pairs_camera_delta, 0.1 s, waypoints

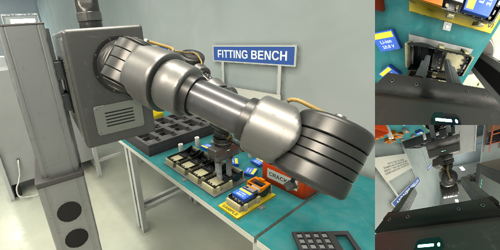R 225 50 808, -48 -26 84, -87 23 -43, 110. L 135 182 972, 8 94 33, -81 26 -52, 36. Base. Camera 553, -8 -94 -34

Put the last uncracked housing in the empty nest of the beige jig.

R: position x=+0 y=-1 z=+0 rotation rx=-0.1 ry=+0.1 rz=-0.1 | L: position x=-1 y=-5 z=-2 rotation rx=-0.1 ry=+0.0 rz=+0.0 | base forward=+0 left=+0 turn_left=+0.0
